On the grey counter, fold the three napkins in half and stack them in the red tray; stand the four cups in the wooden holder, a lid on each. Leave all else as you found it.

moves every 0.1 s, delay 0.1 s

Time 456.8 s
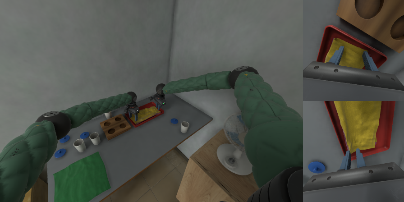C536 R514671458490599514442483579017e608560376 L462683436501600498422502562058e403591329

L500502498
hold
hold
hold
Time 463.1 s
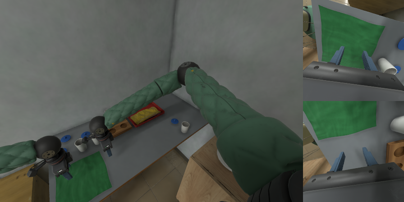C535 R437665348500600500443500582055e546560388 L396665319500600500441500581055e313568233

R483520478 L484519478
R485521480 L486521480500501501500
R488520482 L488520483
R491517487e480514495 L491517487e499503493
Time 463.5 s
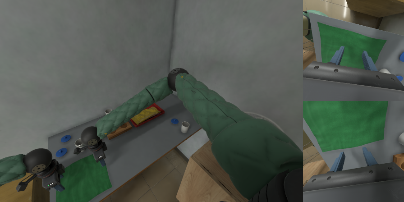C535 R430674340500600500443500582055e535568386 L389674310500600501442499582055e312571223

R494512491 L495512490
R498506494 L498505495500500500500
R501501498
hold
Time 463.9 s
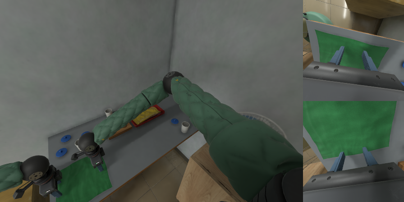C535 R428678337500600500443500582055e532570386 L387678308500600500442500582055e312571221

hold
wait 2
R502499500
R503499501 L502499500
hold
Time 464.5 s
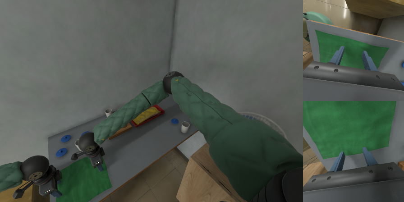C535 R428678338500600500443500582055e532570386 L387678308500600500442500582055e312571221

L502498500
hold
hold
R502505498 L501505500
R502511498501500500500 L500511500
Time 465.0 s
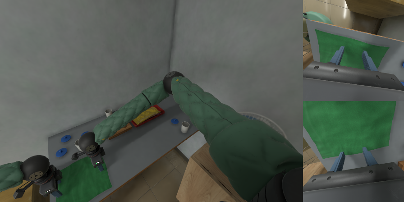C535 R428678338500600500443500582055e532570386 L387678308500600500442500582055e312572222

R502513498 L500513500
R502512499 L500513500499501500500
R502510499 L501511500
R502507499 L502507500
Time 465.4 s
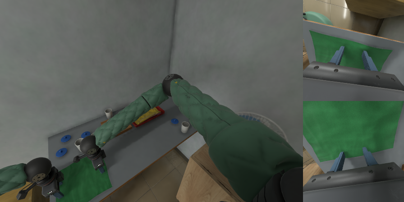C535 R429684337500600500443500582055e531574385 L387684308500600499443501582055e313574223

R501504498 L502504499
R501502499 L501502499
R501502499500500501497 L501501499500500500497
L501501499500500500496
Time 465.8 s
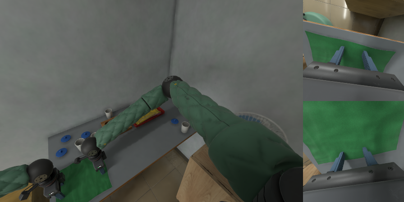C535 R428686337500600500443500582055e531575385 L387686309500600500443500582055e313575224

L501501499500500500509
hold
hold
hold
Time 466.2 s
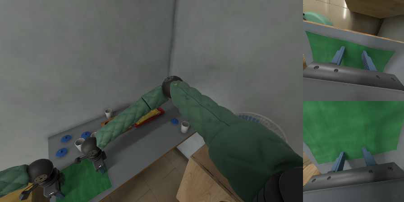C535 R428686337500600500443500582052e531575385 L387686309500600500443500582054e312575224

hold
hold
R501501500500500500496 L501501499500500500494
hold
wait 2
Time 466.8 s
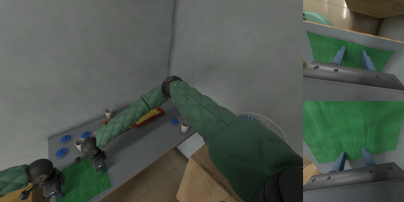C535 R428686337500600500443500582048e531575385 L387686309500600500443500582048e312575224

R501501499500500501493 L501501498500500500494
hold
hold
R501501500500500500494 L501501499500500500493
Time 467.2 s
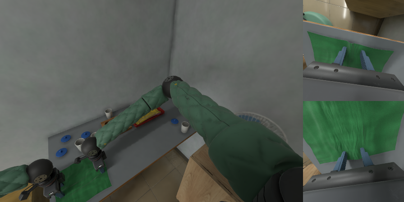C535 R428686337500600500443500582042e531575385 L387686309500600500443500582043e312575224

hold
hold
R501501500501500501494 L501501499499500500494
hold
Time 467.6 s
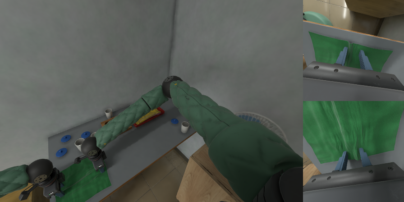C535 R428686337500600500443500582030e531575385 L387686309500600500443500582030e312575224

hold
R501502500500500500494 L502501498500500500494
hold
R501501500
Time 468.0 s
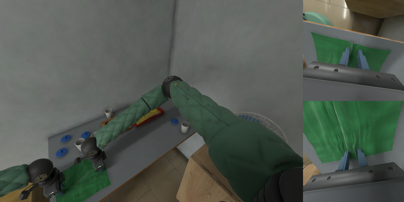C535 R428686337500600500442500582025e531575385 L387686309500600500443500582024e312575224

R501501500500501501493 L502501498500500500493
hold
hold
R501501500501500500494 L501501499499500500494
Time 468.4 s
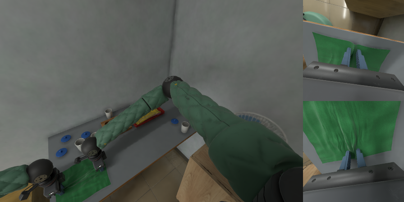C535 R428686337500600500443500582018e531575385 L387686309500600500443500582018e313575224

hold
hold
R501501499500500500495 L501501498500500500496
hold
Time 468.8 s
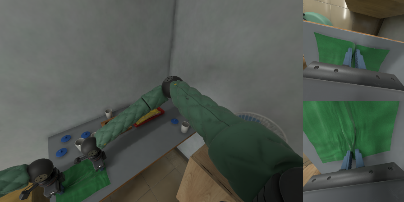C535 R428686337500600501443500582006e531575385 L387686309500600500443500582005e313575224

hold
R502501499500500501495 L502501498500500500495
hold
hold
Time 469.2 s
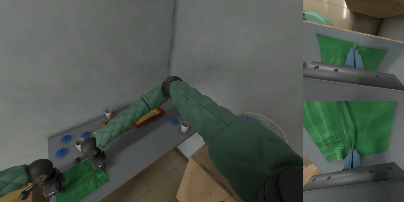C535 R428686337500600500443499582002e531575385 L387686309500600500443500582002e313575224

hold
R501498500 L501498498
R501494500 L501493498
R502488499 L501488499
R502483499 L502484499
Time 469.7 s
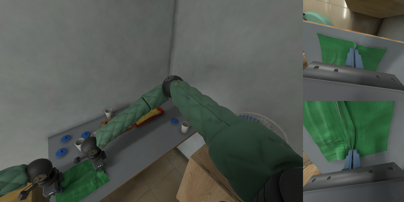C535 R428684337499600500443499582002e532574385 L387684308500600500443500582002e313574222

R502481499 L502481499e499490502
R502480500 L502479499e499490501
R503475501 L502475500
R503471501e502482502 L502471501
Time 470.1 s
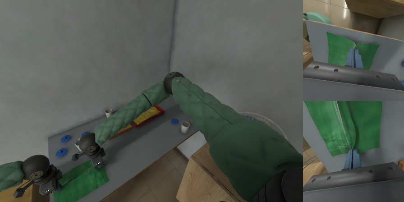C535 R429675337499600501443499582002e533569386 L387675309500600500443500582002e312570221

R503466501 L502466501
R503464502 L503464501
R504465502500499499500 L504465502499499500500
R505466504 L505465503
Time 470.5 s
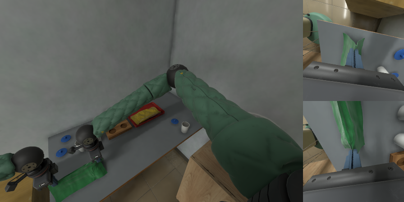C535 R429660338500600501443499582002e536559387 L388660310500600500443500582002e311565218

R505471504 L505471503e500489506
R506475504 L506475504
R506483504e506492501 L506483504500500501500
R507488506e507494501 L507489505
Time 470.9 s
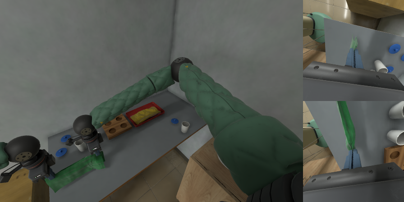C535 R431650340500600500442500582002e540552388 L390650312500600500442500582002e311561220

R511493509e509495501 L511493508
R516495512e517499502 L516494512
R520494515500499501500e522498502 L520494516
R525496519 L525496518501499500500
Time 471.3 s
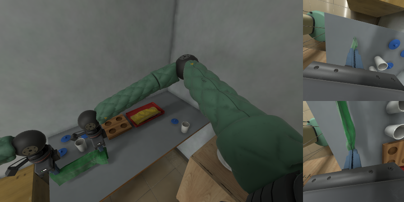C535 R437648345500600500442499581002e549550388 L396648317500600500442500582002e313560229

R528494523 L528495522
R531496524501500500500 L531496524
R533496526 L533496526500500501500
R534497528501500500500 L534497527501500501500
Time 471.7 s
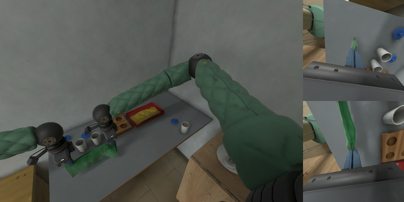C535 R449647356499600501442498581002e564549388 L408647327499600500441499581002e316562247

R536497530e538497496 L536497529e520502551
R538496531501500500500e540496495 L537496531e522500553
R540496532e543498493 L539496532501500501500e527503554
R540497532501500501500e541501492 L540496532e527504552
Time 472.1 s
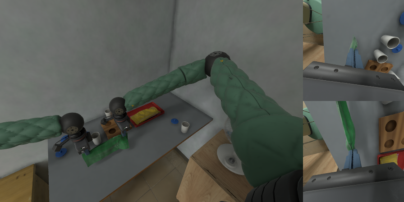C536 R465645370498600502442497581002e583546385 L424645341499600501441498581002e325561268

R539498533e539502491 L539497532501500501500e529504549
R537497533501500500500e535502491 L536498532e529505545
R534496532502500500500e531502490 L534498531502500501500e531504541
R533497531e530503490 L533498531
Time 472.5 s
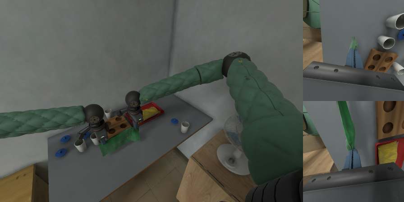C536 R480645384497600503441496581002e600546380 L439645355497600503441496581002e337562287

R530497530502500501500e524502491 L530497530
R529497530 L528498530501500500500
R528497532 L527497532502500501500
R528498536502500501500 L527498536503500501500
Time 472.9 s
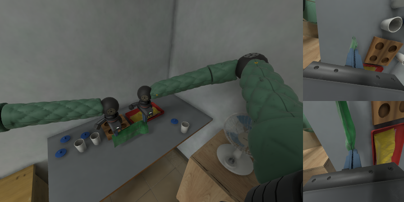C536 R493644398496600505441494581002e613546375 L452645369496600504442495581002e349563302

R527497541503500501500 L527497541503500501500
R527497543503500501500e510502495 L526498543503500502500e537503531
R524497543503500501500e506502497 L523498544503500502500e539501530
R522497544503500502500e503504499 L521497545503500502500e540502529
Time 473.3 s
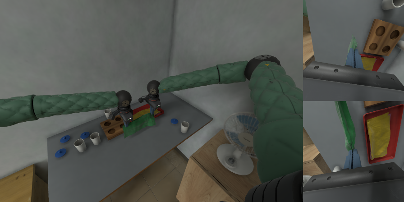C536 R504644417494599508442490580002e620546371 L464644388494600507442491581002e364563314

R519497544503500502500 L517497545503500502500e538504525
R516496543503500502500 L514497544504500502500e536505522
R511497539503500501500 L509497540504500502500e532505518
R507497536503500501500 L505498537503500502500e532506517
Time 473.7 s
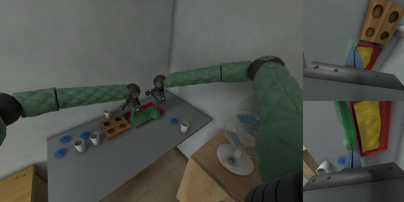C536 R511643436491599511442485580002e621547370 L470643407491599511442486580002e377563323

R501497532503500502500 L500498532503500502500e526505513
R497498529504501502500 L495499529504500502500e521505510
R493498530504501502500 L491499530504500502500e521505510
R490499530504500502500 L488500530504500502500e520506509
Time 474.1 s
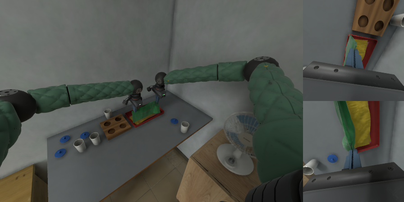C536 R510643450488598516443480580002e616548372 L470644421489598515442481580002e385562327

R488502531504500502500 L486502532504500503500e523508510
R486503532504500503500 L484503534504500503500e524509510
R486503533504500503500 L484503533504500503500
R486502532505500503500 L483503532505500503500
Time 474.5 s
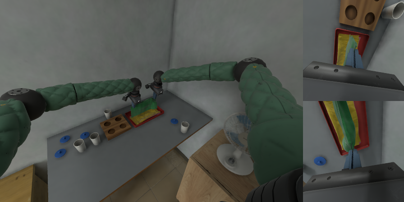C536 R505645464485597520444474579002e608551376 L464646435485597520443475578002e392564329

R485502531505500502500 L484503531505500503500
R485502528504500502500 L484503528504500503500
R487502523504500502500 L484502524504500503500e525509508
R489502520503500502500 L487502520
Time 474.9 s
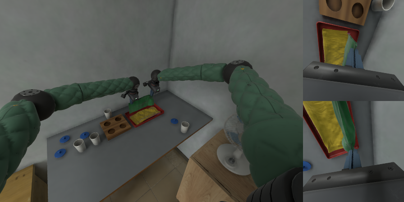C536 R499647477481595525444469577002e599555379 L459648448481595525444469577002e398566331

R491500516503500502500 L489501515503500501500
R494500509 L492502509502500501500
R497499504 L495499504
L498498500
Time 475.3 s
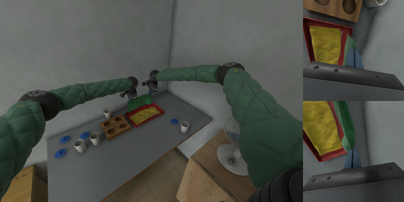C536 R496649482480594528445466576002e595557381 L455649453480594527445466576002e400567332

R499497498
hold
hold
hold
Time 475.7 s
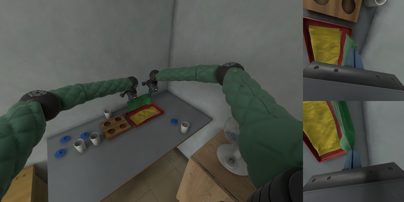C536 R496649483480594528445466576002e594557381 L455649453480594527445466576002e400567332

R498503500 L498503500
R497507502 L496507501
R496510502 L496510501501500501500
R497510501 L496509500
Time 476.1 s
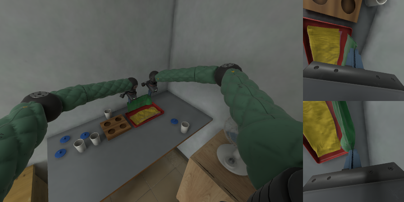C536 R495652484480594528445466576002e592559381 L454653455480594528445466576002e401569332

R500509498 L499508496
R503506494 L502506493
R506503490 L505505490
R507503488 L506504489
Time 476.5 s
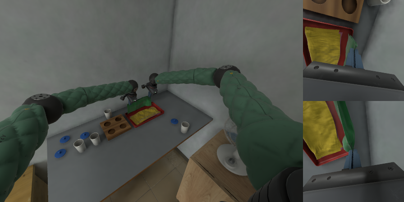C536 R496656482480594528445466576002e594561381 L455656452479594528445465576002e401571331

R508504489 L507505488
R507506489501500500500 L507506488e511509502
R507507489e498507501 L507507488e511508502
R508508488501500500500 L507507488501500501500
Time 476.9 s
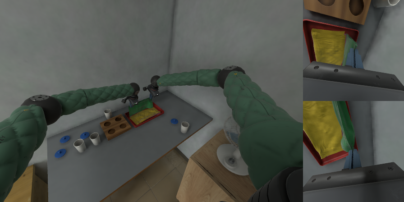C536 R499659478480594528445465576002e598560380 L459659448479594528445465576002e399571331

R507507488 L507509487
R508510486501500501500 L507510487501500501500
R509511487502500501500 L507511487501500501500
R509513486 L508512486501500501500
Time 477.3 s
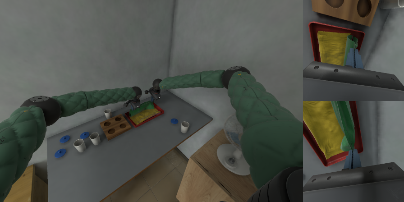C536 R503664473478593530446463575002e603561378 L462664443478593530446463575002e399573331

R508513486501500501500 L507513486502500501500
R508512487501500501500 L507513486
R508512487 L507513487501500501500e512512502
R507511487502500500500 L507511487501500501500e512510503
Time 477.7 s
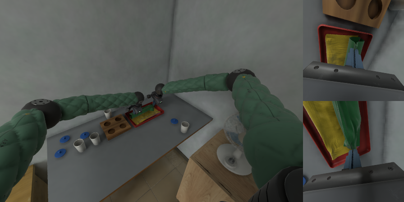C536 R506670468477592531446462575002e608564376 L466671438477592532446461575002e398576331

R508511488502500501500 L507510487501500501500
R508511487 L507511487501500501500
R508510488501500501500e500507499 L508510487501500501500
R508510488 L507510487501500501500
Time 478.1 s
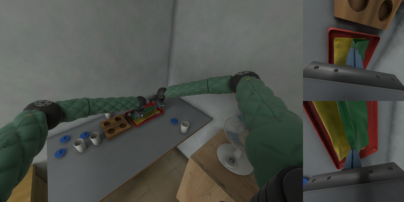C536 R510675463476591533446459574002e612565374 L469676434476591533447459574002e399578330

R507508489501500500500 L506509489501500501500
R506508489501500500500 L505508489
R505506491 L504506491501500501500
R503503494501500500500 L502504494
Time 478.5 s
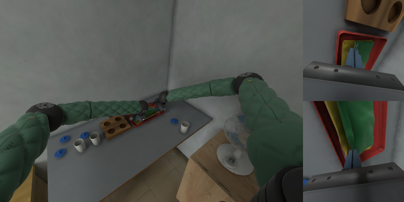C536 R512679459475591534447458574002e615567373 L472680430475591534447458574002e399580330

R502500497 L501501496
R501499498
hold
hold
R499497499500500500510 L499498498500500500510
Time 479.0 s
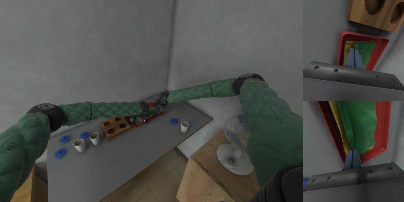C536 R513680459475591534447458573002e615567372 L472681429475590535447457574002e399581330

R499497499500500500509 L499498498500500500509
hold
hold
R500498498501500500511 L500498499500500500511
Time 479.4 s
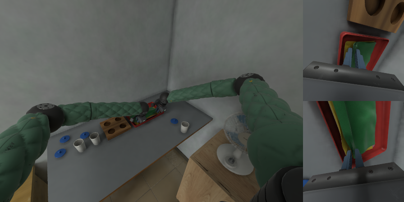C536 R513680459475591534447458573011e615567372 L472681429475590534447457574011e399581330

hold
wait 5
R499498498
R498498497 L498498497
R498497497
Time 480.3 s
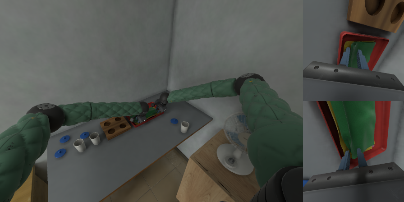C536 R513680459475590535447457573022e616567372 L472681429475591534447458574022e399581330

hold
R499498498
hold
L500497498
R500494498499500500500 L501493497
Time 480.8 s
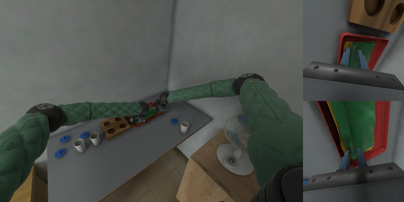C536 R513680459475590535447457573022e615567372 L472680429475591534447458574022e399580330

R501488497499500499500 L502489496499500499500
R502483495499500499500 L502484495
R502481493498500498505 L501482495498499499505e505495502
R503480493498500498500 L499480496498498498500
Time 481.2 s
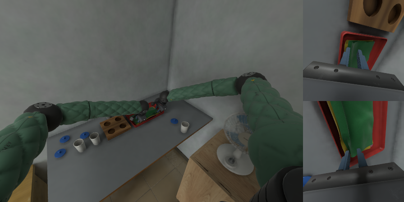C536 R513675457476591533446459574022e617564371 L473676428476591533447459574022e397577330

R504479494497500497511 L496479499498497497511
R506479493497500496500 L490478501499494496500
R507477492497500495508 L485477502499491495508
R509477492497501494500e495489503 L480477503500488494500
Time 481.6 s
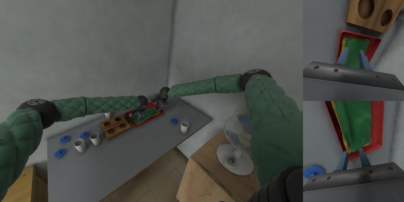C536 R515667455480593530444465575041e620560370 L470667428478593529440464571041e393574329

R510478492497501493506 L476478504500485494506
R509482492497500494500 L476482504501485494500
R509487492498500494505 L476487504501486494505e494502497
R509490493498500494500 L476489504501486495500
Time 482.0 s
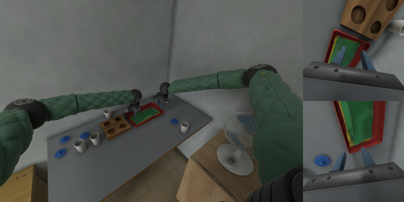C536 R520659453489596526442473577052e621555370 L460660430481595525423470556052e386572326

R508492493498501495505 L475490504502485496506
R507492494499501496500 L474493502502484495500
R507492494499500495505 L472493502502484495505
R507493493499500495500 L470493503502484495500
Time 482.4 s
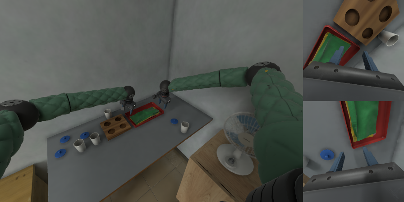C536 R524656450496597524441479578062e622552369 L449657432483596523410475536063e379573323

R507494493499501495505 L470494503502483495505
R508494494499501495500 L470494503502483496500e496506496
R507494494500500496504 L470494503503483496505e496504497
R507494494500500496500 L470495503503482496500e496506496
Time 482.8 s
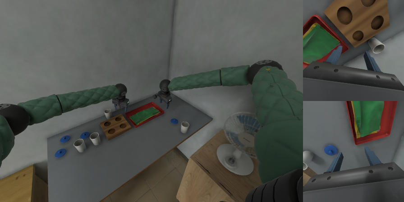C536 R527655448504597522440484578071e623551369 L437654434483596522403481512073e373573319

R507495494499501495503 L471496503502482495503e498509497
R506495495499501495500 L472495503502484496500e500508499
R506496494500501496500 L472496504502484496500e501508499
R507496494500501496500 L476497504502485496500e503508500
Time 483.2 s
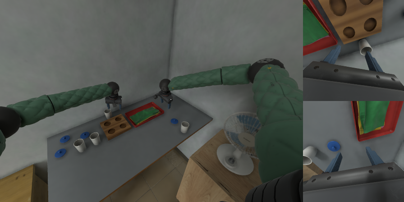C536 R530653447510597522440489579074e623549369 L424653436484596521402487486076e369574316

R507497494500500495500 L478497504503485497500e505508502
R506498494500500495500 L482497505503486497500e508507505
R506497493500501496500 L483498506502487497500e510509505
R507498493500501495500 L485500506502488498500e512510506
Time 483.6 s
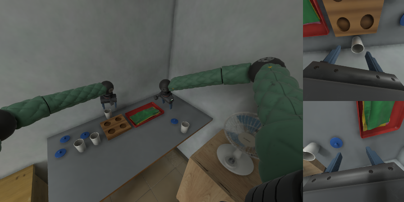C536 R533652445516596522440492580074e623548369 L416652439485597521407493464076e367575315

R507498493500501494500 L485503507502488498500e513510506
R507498493500501495500 L486505507502488497500
R506498493500501495500 L487506506502489497500
R505497494500501496500 L491505504502492498500
